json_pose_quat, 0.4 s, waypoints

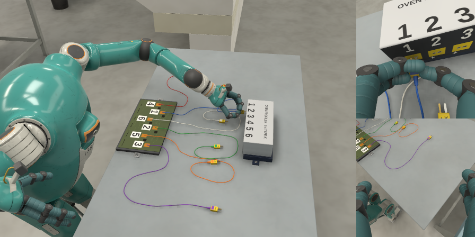R 186 -403 268, 63 43 -64, 54 -84 -3, 126, tips 0 -75 146, 12 74 147, -12 74 147. L 702 178 46, 79 -11 -61, -33 -90 -27, 1, tips 0 13 131, 12 3 126, -12 -14 132. Base. Camera 508 -937 923, -4 78 -63, 100 1 -5
{"right": {"position": [0.186, -0.403, 0.268], "rotation": [0.133, -0.872, -0.248, -0.401], "gripper": 0.126, "thumb": [0.000, -0.075, 0.146], "index": [0.012, 0.074, 0.147], "middle": [-0.012, 0.074, 0.147]}, "left": {"position": [0.702, 0.178, 0.046], "rotation": [0.047, -0.870, 0.216, -0.441], "gripper": 0.001, "thumb": [0.000, 0.013, 0.131], "index": [0.012, 0.003, 0.126], "middle": [-0.012, -0.014, 0.132]}, "base": [0.000, 0.000, 0.000]}

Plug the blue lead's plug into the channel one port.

{"right": {"position": [0.187, -0.404, 0.268]}, "left": {"position": [0.707, 0.177, 0.046], "rotation": [0.048, -0.869, 0.216, -0.442], "gripper": 0.000, "thumb": [0.000, -0.004, 0.119], "index": [0.012, 0.007, 0.123], "middle": [-0.012, 0.007, 0.119]}}
